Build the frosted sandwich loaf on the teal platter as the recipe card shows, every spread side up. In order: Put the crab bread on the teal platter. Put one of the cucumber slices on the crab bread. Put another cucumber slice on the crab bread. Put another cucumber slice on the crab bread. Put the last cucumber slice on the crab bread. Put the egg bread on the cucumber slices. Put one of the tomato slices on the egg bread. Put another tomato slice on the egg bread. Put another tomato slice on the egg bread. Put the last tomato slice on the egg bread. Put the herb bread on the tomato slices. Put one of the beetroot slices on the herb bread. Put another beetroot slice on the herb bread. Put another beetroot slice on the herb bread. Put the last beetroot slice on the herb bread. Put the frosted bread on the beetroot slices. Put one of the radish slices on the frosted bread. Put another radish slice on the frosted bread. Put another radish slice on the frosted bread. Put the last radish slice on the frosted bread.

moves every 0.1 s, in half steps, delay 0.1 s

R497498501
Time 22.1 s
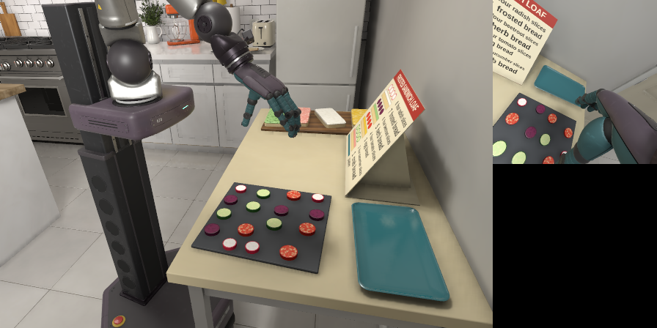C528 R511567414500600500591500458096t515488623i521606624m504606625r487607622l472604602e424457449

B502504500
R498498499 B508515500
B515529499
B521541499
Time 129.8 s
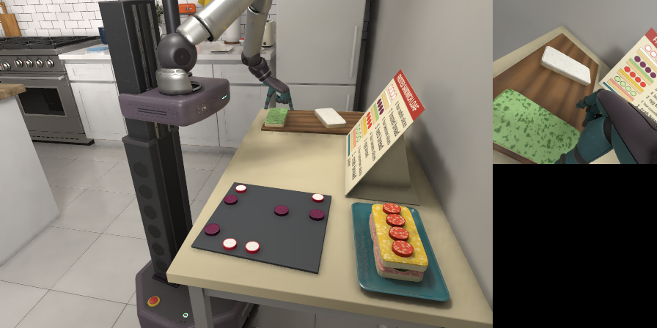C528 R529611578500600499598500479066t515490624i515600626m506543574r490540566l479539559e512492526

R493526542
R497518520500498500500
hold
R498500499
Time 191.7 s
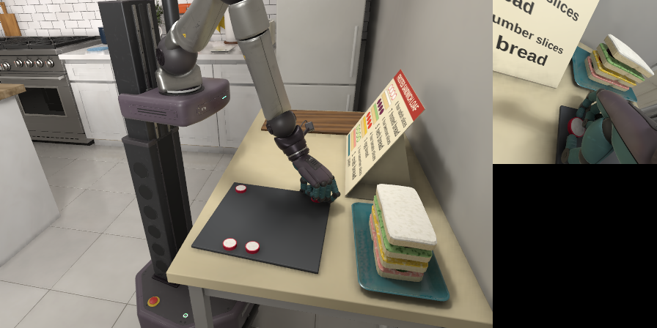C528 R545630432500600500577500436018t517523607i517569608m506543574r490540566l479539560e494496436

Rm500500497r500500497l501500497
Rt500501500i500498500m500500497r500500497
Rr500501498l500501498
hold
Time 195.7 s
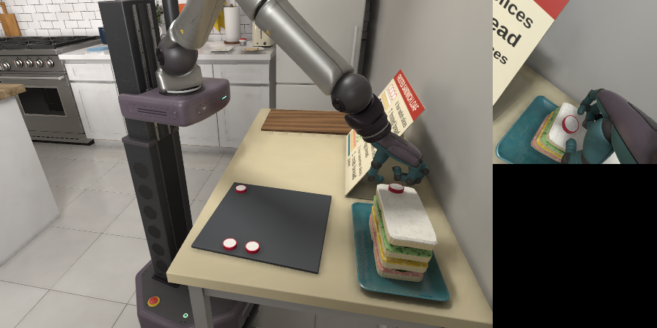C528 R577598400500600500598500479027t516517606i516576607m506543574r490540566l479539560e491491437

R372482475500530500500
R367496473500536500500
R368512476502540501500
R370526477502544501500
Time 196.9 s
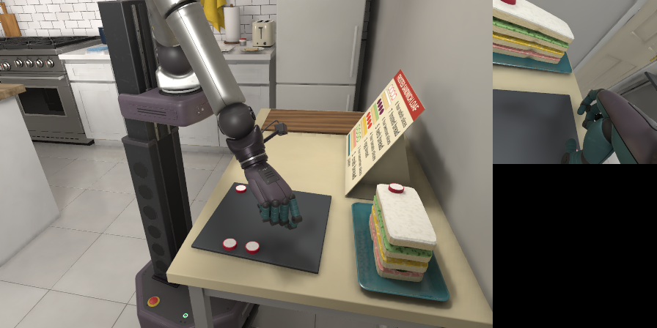C528 R514613388500600500561500421027t516517606i516576607m506543574r490540566l479539560e458484428

R436540489500516500500e459534472
R456532492500510500500e472528479
R477520498e485518488
R489508500499502502500e494508493
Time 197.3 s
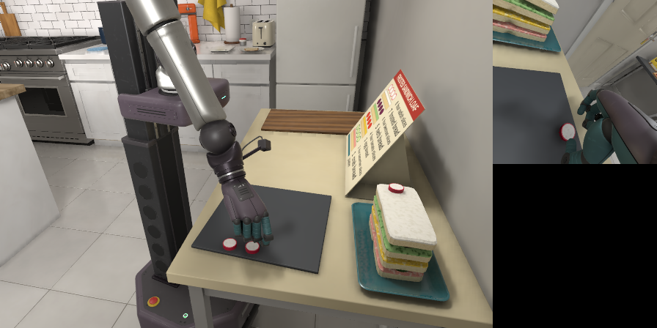C528 R500622385500600500551500414027t516517606i516576607m506543574r490540566l479539560e449490423

Re500502500
hold
hold
R501520503
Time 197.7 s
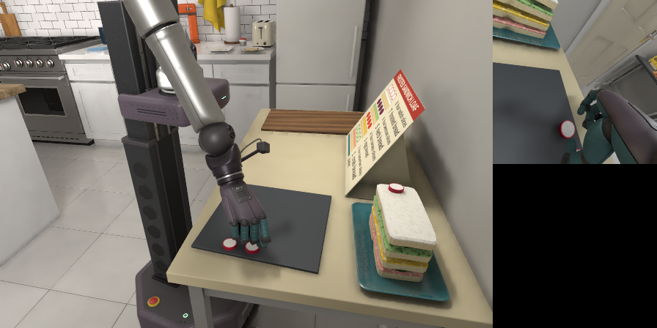C528 R500623385499600500550500414027t516517606i516576607m506543574r490540566l479539560e448491422

R501540503
R499546502
R500534500
hold
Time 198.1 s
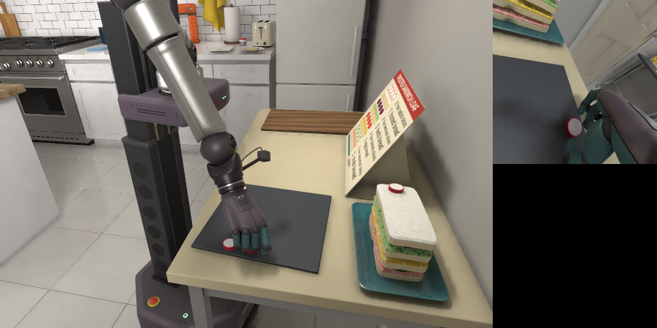C528 R500629385499600500550501414027t516517606i516576607m506543574r490540566l479539560e448496419

R499506502
hold
hold
Rt501505500i501496501
hold
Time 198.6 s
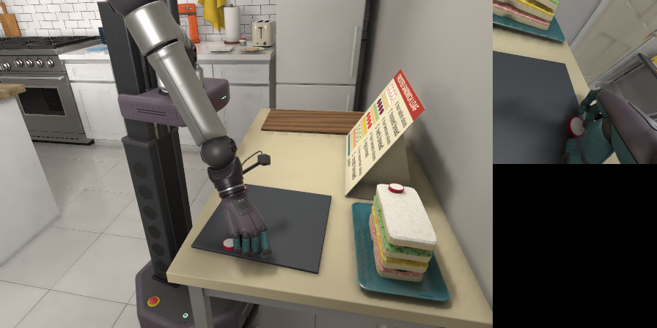C528 R500630385499600500550500414027t516517606i516576607m506543574r490540566l479539560e448499418

Ri500495501
Rt500502500i500495500
hold
Rt500499500
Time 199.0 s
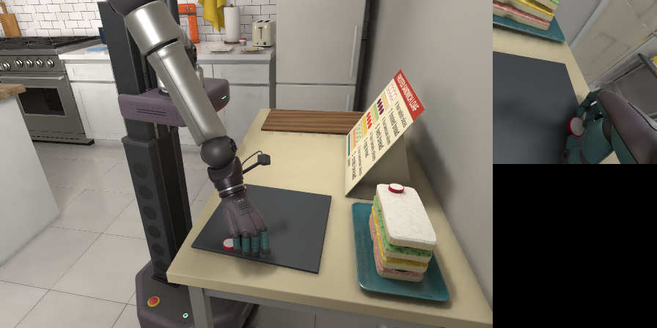C528 R500630385500600500550500414019t517522606i517570608m506543574r490540566l479539560e448499418

Rt500500499i500498500m500500499r500500499l500500499
Ri500498500m500500497r500501498l500500498
Rt500501500i500498500r500500497l500500497
Ri500498499m500500497r500500497
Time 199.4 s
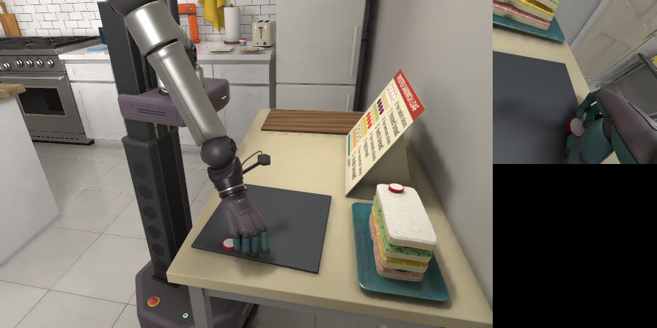C528 R500630385499600500550500414018t517523606i517567607m506543572r490540564l479539558e448499418

Rt500501500r500501498
Rt500501500i500498500
hold
Rt500501500m500500499l500501499
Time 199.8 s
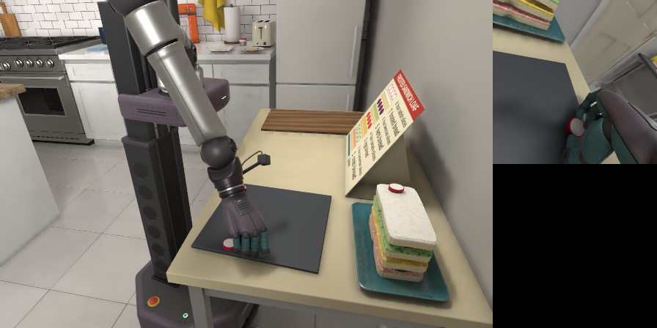C528 R500630385499600500550501414017t517523606i517566607m506543570r490541562l479539556e448499418

R501486503i500498500
R507464503
R526442504500496500500m500500501l500500501
R555426506500488500500r500499501
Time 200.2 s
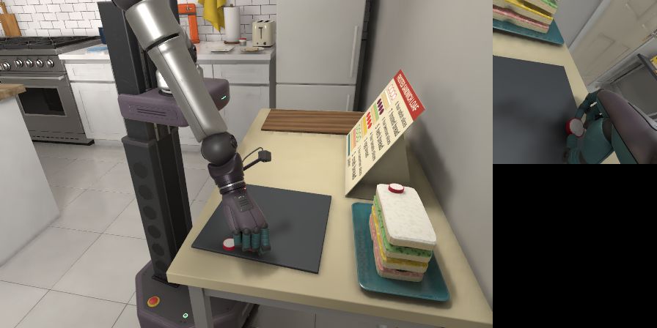C528 R501627385499600500550501414016t517524606i517566608m506543569r490541562l479540556e449497419

R583420508500478500500m500500502l500499501
R602420508500470500500r500499501l501499501
R605422510500464500500m500500502r500500501
R607424511500460500500l500500501
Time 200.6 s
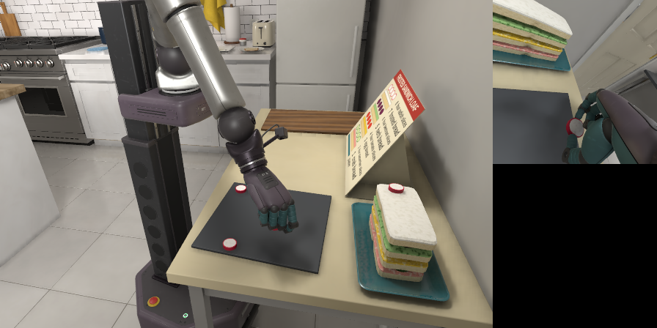C528 R516613386499600500562501422016t517524606i517566608m506543571r491540563l479539557e458485427

R605426510501458498500r500500501
R605428510501456498500
R606434508501456498500
R610442509500454500500i500499500
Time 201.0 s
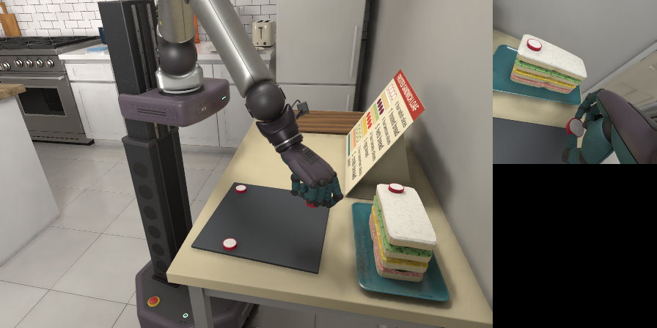C528 R535600388499600500581501441016t517524606i517566608m506543572r491540564l478539558e467480435

R618456510500456500500m500500501
R624474511498458499500
R626492511499462497500
R625504509501466498500e572560484
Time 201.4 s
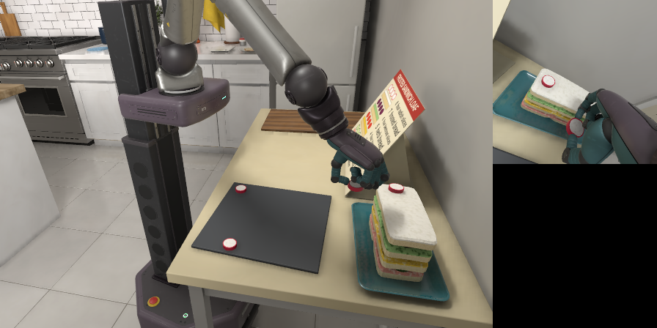C528 R554593389499600500593501462016t517524606i517566608m506543573r491540564l478539558e476482436

R610518509501474498500r500500501
R589534508500482500500
R557542507498490499500
R528542504
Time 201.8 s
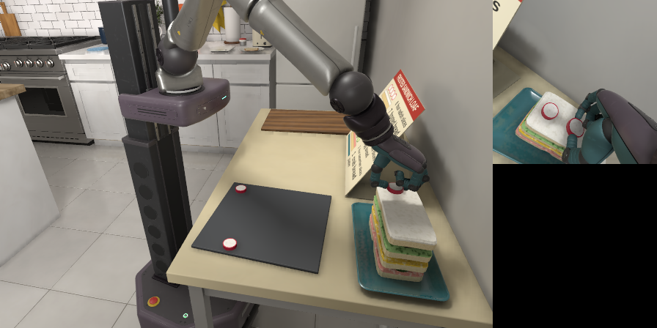C528 R577597390499600500598501480016t517524606i517566608m506543573r491540565l478539558e489493434

R508532501
R499516502
hold
hold
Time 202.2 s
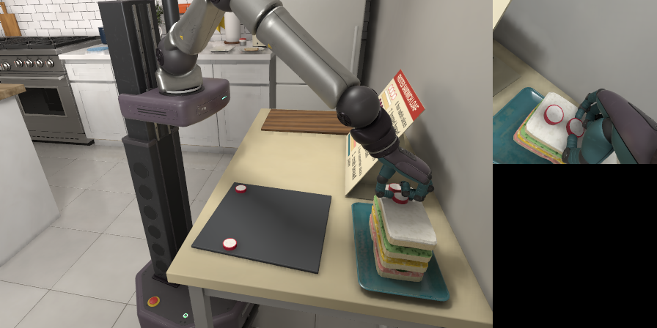C528 R579603390499600500598501481016t517524606i517566608m506543573r491540565l478539558e492498432

R497498501
hold
Ri500500499l500500501
R497500501t500498500i500504499
Rt500495500i499508499m500500501r500500501
Rt500495500i499508500l501500501
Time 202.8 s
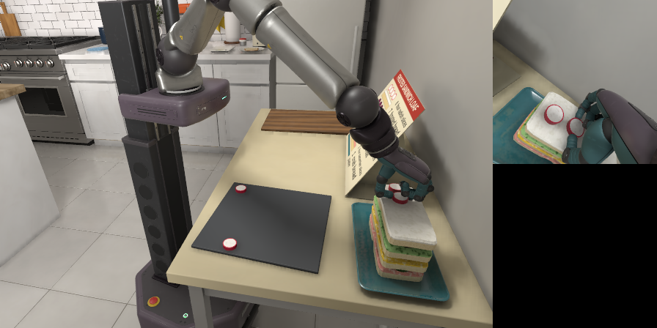C528 R579603390500600500598500481016t517524606i517567608m506543573r491540565l478539559e492498432

hold
hold
hold
R485476501500502500500t500499500i500501500
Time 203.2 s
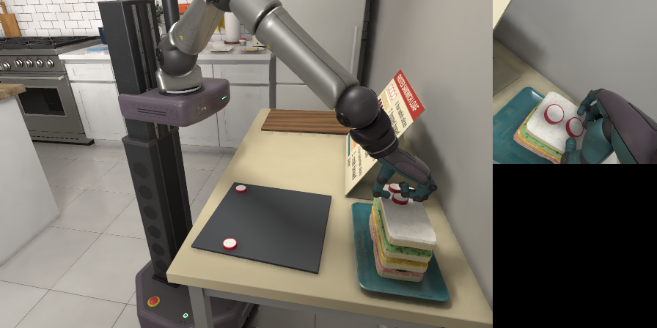C528 R579603390500600500598500481026t517519606i516575608m506543574r491540566l479539560e492498432

R466454500500504500500
R428448498500512500500
R394464498501522498500
R371482496500532500500
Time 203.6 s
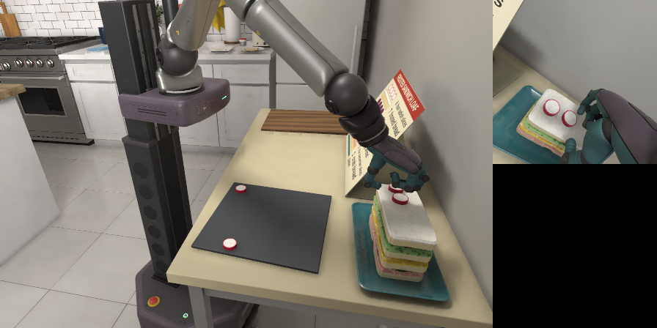C528 R573597390500600500598500478027t517518606i516576608m506543574r491540566l479539560e487492434

R364496498500538500500t499500500
R368510499502542501500
R372522499502544501500
R377534496500546500500
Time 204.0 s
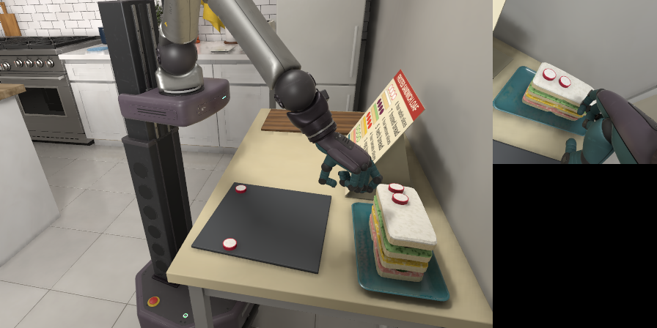C528 R550596390500600500590500457027t516518606i516576608m506543574r491540566l479539560e473481436

R384542497499546502500
R386546497499546502500
R387546498499546502500
R383548499500546500500e450512475
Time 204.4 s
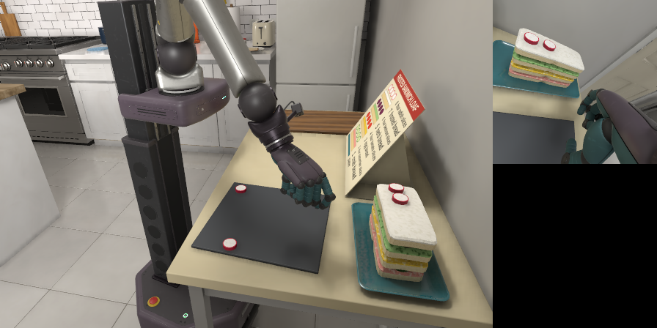C528 R528603389500600500574500433027t516518606i516576608m506543574r491540566l479539560e465479435

R380550500500544500500e443520470
R379552499500542500500e438526466
R382552500500538500500e440530467
R394548498500534500500e442532467
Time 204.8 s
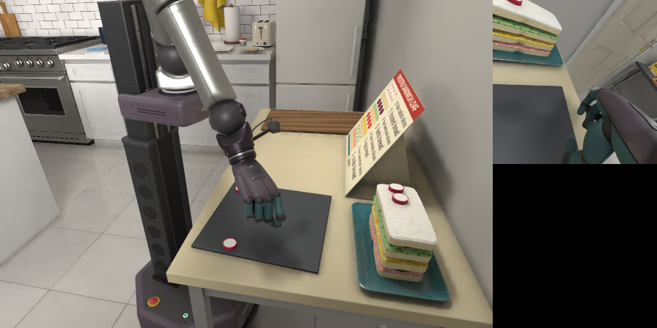C528 R507612389500600500553500415027t516518606i516576608m506543574r491540566l479539560e455482430

R408544500500526500500e447532471
R432536500499518502500e457530477
R452530501499510502500e470524482
R476518502e485516490
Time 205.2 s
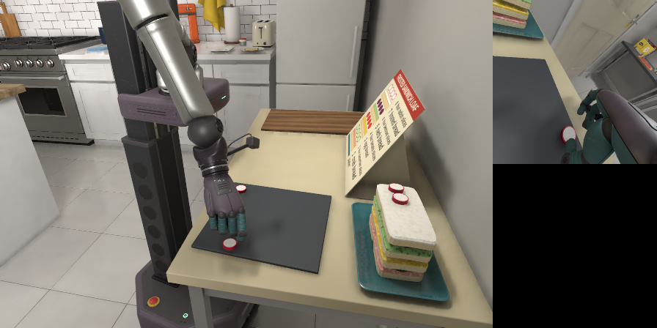C528 R489621388500600500536500407027t516518606i516576608m506543574r491540566l479539560e444488425

R489508502500502500500e495506496
hold
hold
hold
R502520501
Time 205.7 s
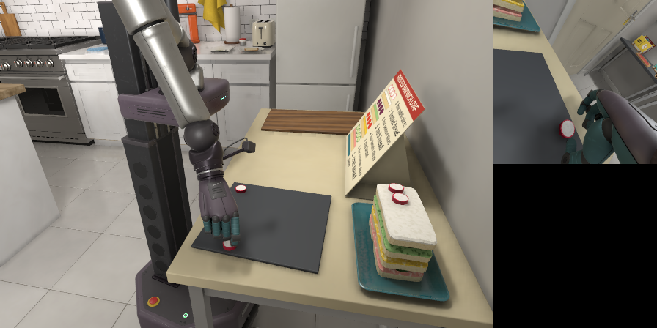C528 R487623388500600500534500406027t516518606i516576608m506543574r491540566l479539560e442490424

R502540501
R502546501
R500534500
R499516502
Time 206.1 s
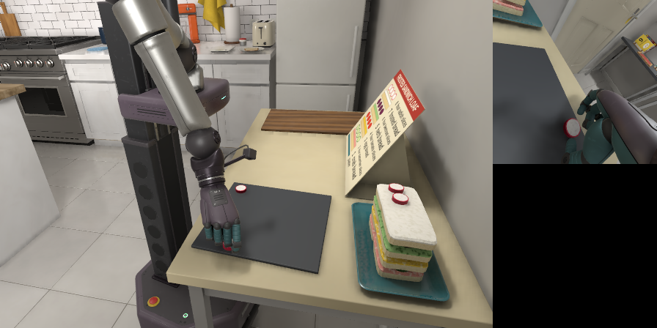C528 R487628388500600500534500406027t516518606i516576608m506543574r491540566l479539560e442495420

hold
hold
R499500502t501505500i501495500
hold
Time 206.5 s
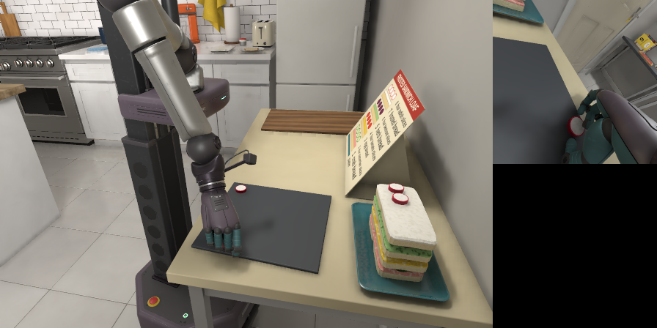C528 R487630388500600500535500406027t516518606i516576607m506543574r491540566l479539560e442497419

R499502502i501495500
Ri500496500
Rt500501500
Rt500501500
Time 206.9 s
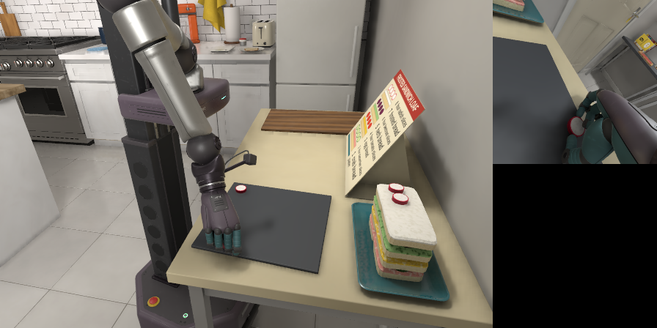C528 R487631388500600500534500406019t517523606i517569607m506543574r491540566l479539560e442497419

hold
Ri500498500m500500498r499500498l500500498
Rt500501500m500500497r499500497
Ri500498500r500500497l500500497
Rt500502500i500498500m500501498r500501498
Rr500501498
Rm500500499
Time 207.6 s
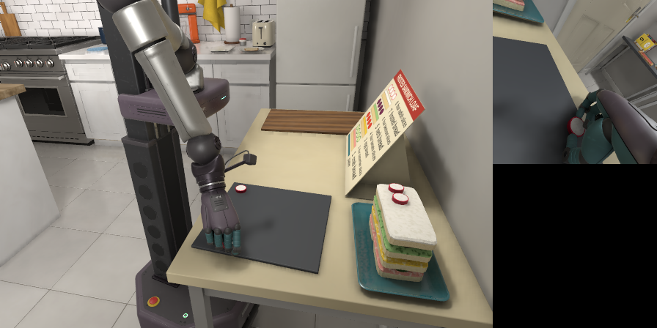C528 R487631388500600500534500406016t517524606i517568607m506543571r490540563l479539557e442497419

Ri500498500
R499496502
R504476501r500500501e502480511
R515454499500498500500m500500501l500500501e512458524
R544434495500492500500i500499500m500500502r500500502e533442536
R577428495500482500500l500500502e555440542
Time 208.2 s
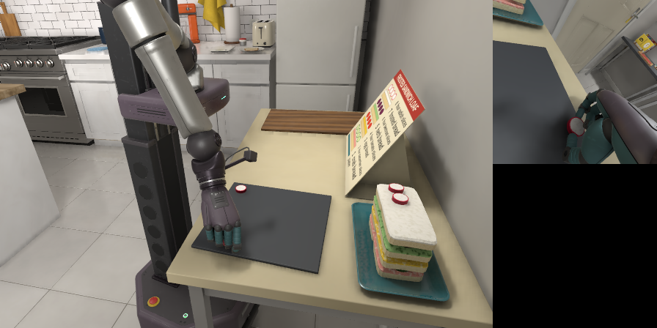C528 R488627388500600500535500406015t517525607i517567608m506543570r490541562l479539556e443494420

R601428493500472500500m500500502r500500502e567446544
R612430491500464500500e567454543
R612436491500460500500e562464540
R611438490500458500500e558472535
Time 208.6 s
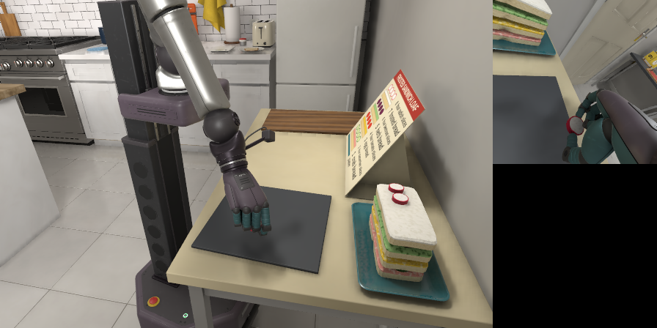C528 R504615386500600500548500413015t517525607i517567608m506543572r490541565l478539558e454484428

R608440492500456500500
R605442493500454500500
R603444492500454500500
R601446493501456498500
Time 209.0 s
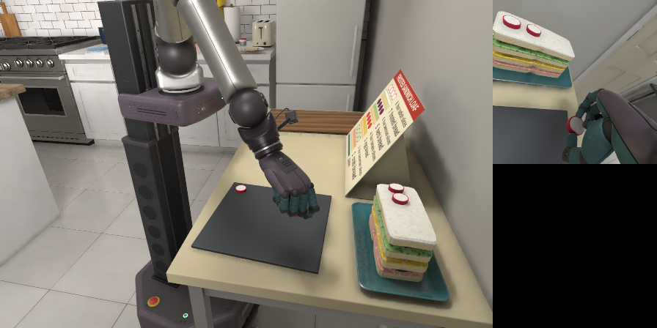C528 R524604384499600500570501429015t517525607i517567608m506543573r490541565l478539558e464480434

R603448492501456498500
R608456492501456498500
R617470491498456499500
R626484490498458499500
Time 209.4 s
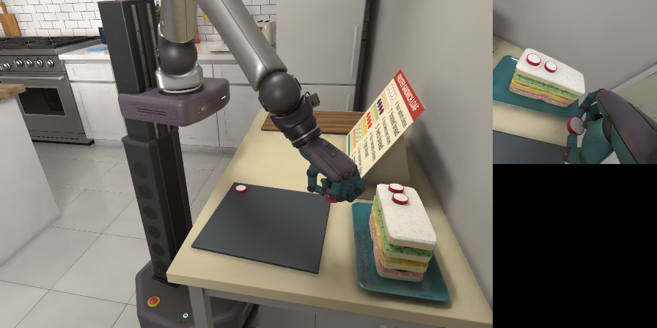C528 R543595383499600501587501452015t517525607i517567608m506543573r490541565l478539558e471481435

R628500490500462500500
R621510490501468498500
R601526493501476498500
R575536494499486497500
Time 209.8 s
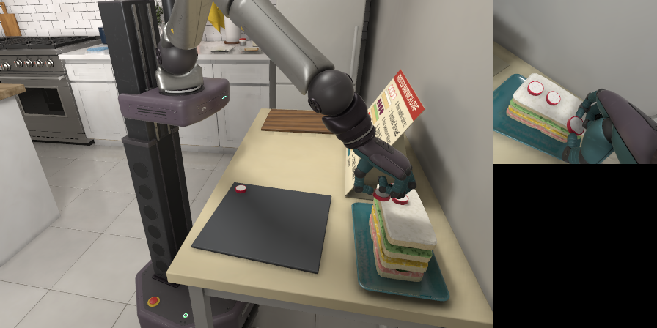C528 R564594381499600500596501472015t517525607i517567608m506543573r490541565l478539558e483492431

R543542499
R517538500498498499500
R502524501
hold
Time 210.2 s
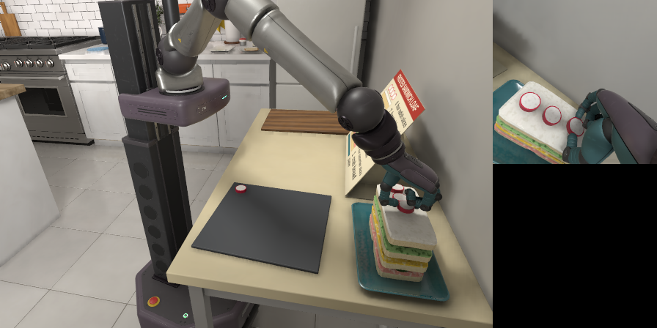C528 R577600380499600500598501481015t517525607i517567608m506543573r490541565l478539558e490502428

hold
hold
R497500501
Rt500498500i500501500m500500501
Rt500495500i500505500r500499501l500500501
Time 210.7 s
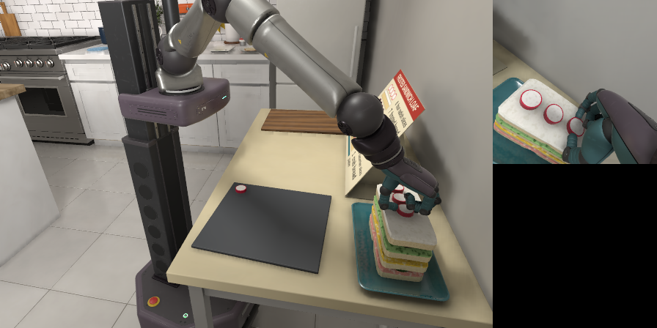C528 R577603379499600500598501481015t517525607i517567608m506543573r490541565l478539558e491503428

R499500502t499494500i499508500m500500502
Rm500500501
hold
Rt500499500
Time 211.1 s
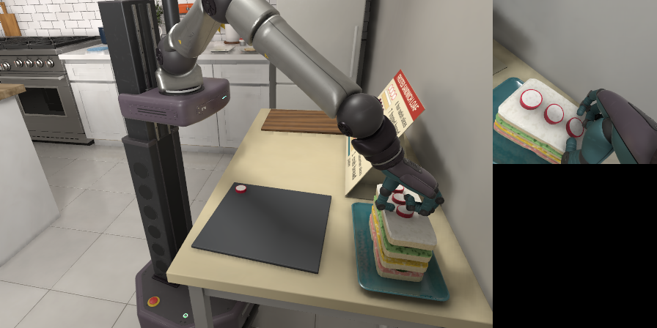C528 R577603379499600500598501481025t516519607i516575608m506543574r490540566l478539559e491504428

R495494502t500499500i500501500
R487474506501498498500t500499500
R471454508501496498500
R437450519500488500500
R405464530500480500500e422442496
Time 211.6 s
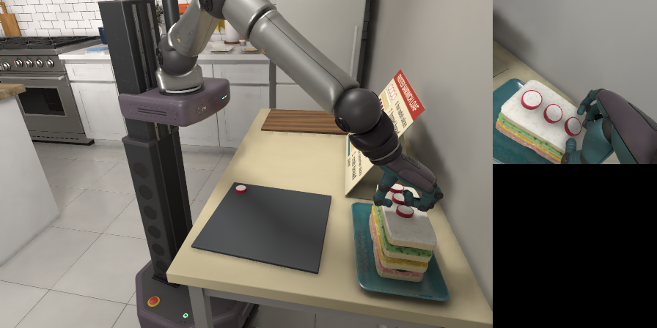C528 R576601380500600500598500481027t516518607i516576608m506543574r490540566l478539559e488500428

R384480542500472500500
R379492548500466500500
R384504559500460500500
R392516566502456501500
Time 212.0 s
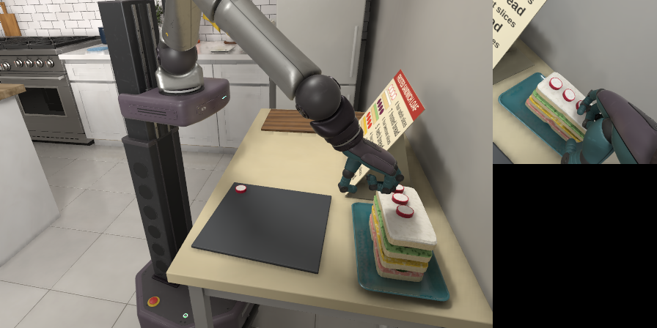C528 R556595386500600499600500497027t516518607i516576608m506543574r490540566l478539559e472490427

R402526572502456501500
R408532574502456501500
R413534576502454501500
R416536575502454501500
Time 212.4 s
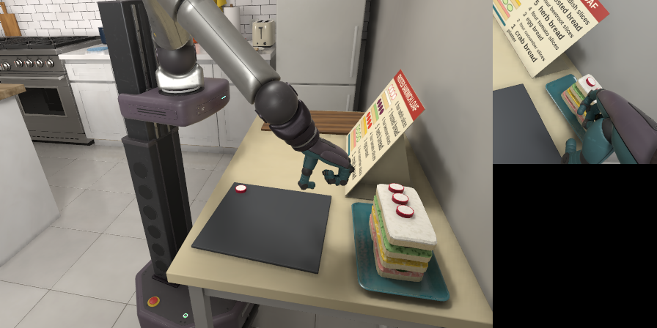C528 R538599399500600499597500524027t516518607i516576608m506543574r490540566l478539559e456489425

R420536575500456500500
R422536577500456500500
R421534579500456500500
R420536583502456501500
